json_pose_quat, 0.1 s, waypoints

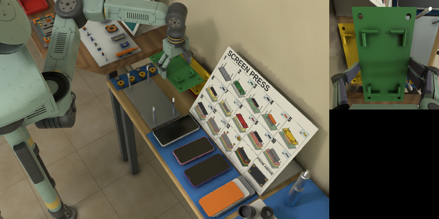R 711 66 109, 1 0 -100, -100 -2 -1, 109. Camera 154 -799 1099, 32 55 -77, 86 -51 -1
{"arm": {"position": [0.711, 0.066, 0.109], "rotation": [0.005, -0.715, 0.699, -0.002], "gripper": 0.109}}

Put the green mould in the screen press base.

{"arm": {"position": [0.640, 0.055, 0.124], "rotation": [0.001, -0.715, 0.699, -0.001], "gripper": 0.098}}
